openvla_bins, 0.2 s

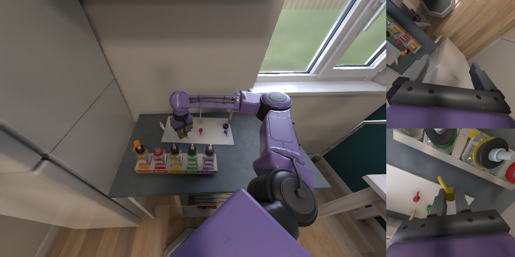R -55 33 669, -1 69 73, -85 38 -37, 23. L -399 64 104, 0 69 72, -79 44 -43, 94. Base. Head -38 46. Camera 653, 0 -69 -72

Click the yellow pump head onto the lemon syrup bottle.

117 130 85 128 172 173 0 128 128 128 128 128 128 255 128 128 128 128 128
